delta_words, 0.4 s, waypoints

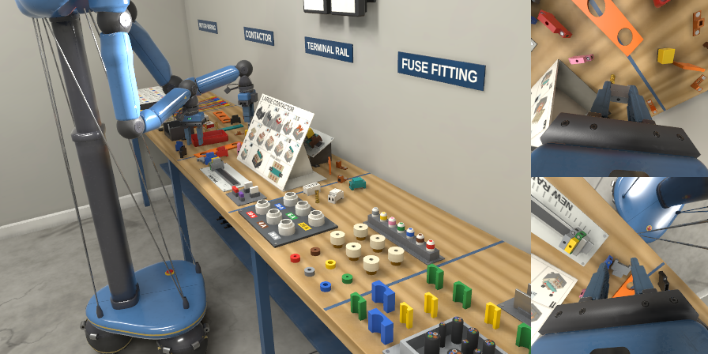R -349 652 2025, -1 100 0, -98 -1 21, 40. L -125 627 2227, 0 100 0, 38 0 93, 31. Base. Camera 1623, -3 38 92, 100 8 0

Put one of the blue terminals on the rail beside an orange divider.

R right 38 down 16 away 10 ccw 26 L right 0 close 30 B500500500
